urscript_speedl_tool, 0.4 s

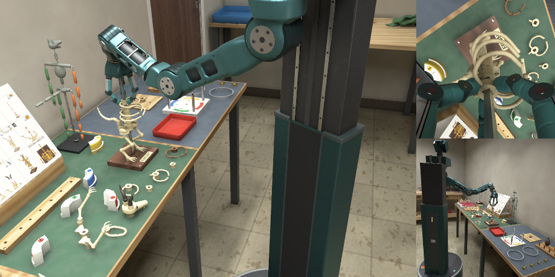R -318 569 1279, 1 100 -2, 17 -2 -99, 18, tips 0 -16 151, 17 10 151, -15 8 151. Base. Camera 1592, -2 50 87, 100 4 0

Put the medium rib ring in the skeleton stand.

speedl(in_tool([0.000, -0.001, 0.024, 0.00, 0.00, 0.00]), a=5)
rq_move(221)
set_thumb([-0.003, -0.028, 0.013])
set_index([0.048, 0.043, 0.033])
set_middle([-0.035, -0.004, 0.012])
set_base([0.000, 0.000, 0.000])
